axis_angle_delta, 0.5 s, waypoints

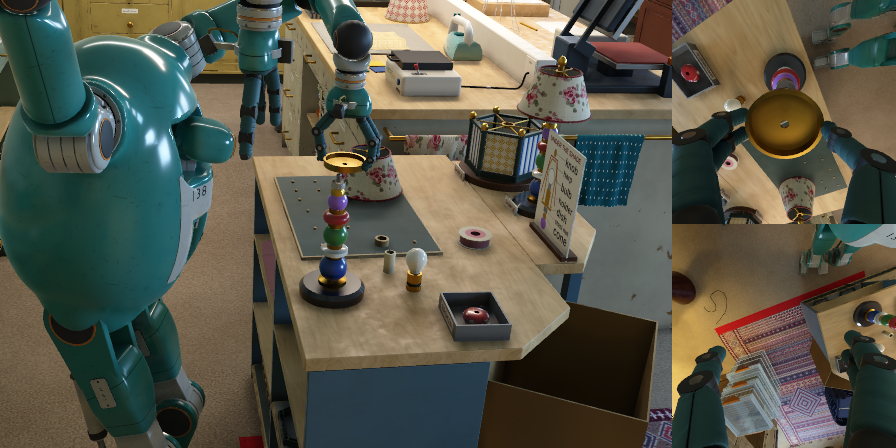R 308 -315 1248, 0 0 -100, 0 100 0, 126, tips 0 -75 146, 12 74 147, -12 74 147. L 391 145 1048, 0 0 -100, -98 21 0, 78, tips 0 49 145, 12 -45 146, -12 -46 146. Base. Camera 542 -1457 1651, -9 90 -42, 99 13 6

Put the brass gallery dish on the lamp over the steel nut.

right position: 0.0 0.0 0.0
left position: -0.6 -3.2 -0.3; rotation: -0.48 -0.50 -0.72 0.1; gripper: 6.3; thumb: 0.0 -1.5 -0.1; index: 0.0 1.3 -0.1; middle: 0.0 1.2 -0.1
base: 0.0 0.0 0.0
